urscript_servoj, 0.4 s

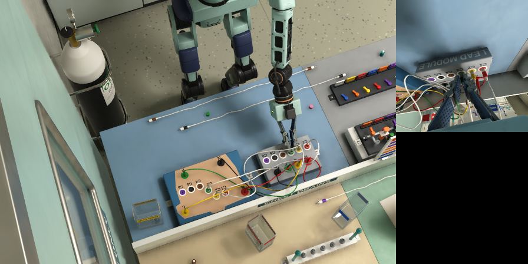R joints -29 46 -24 105 -29 -10 45, 690 73 923, 66 -3 -75, -3 100 -6, 10. Torso joints 400. Base. Camera 1317 -436 2838, -38 10 -92, 31 95 -2
servoj([-0.4975, 0.8056, -0.4268, 1.8370, -0.5033, -0.1709, 0.7820])
rq_move(237)
set_torso([0.400])
set_base([0.000, 0.000, 0.0000])

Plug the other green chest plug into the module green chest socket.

servoj([-0.4993, 0.8697, -0.4310, 1.8109, -0.4829, -0.1908, 0.7844])
rq_move(255)
set_base([0.000, 0.000, -0.0001])
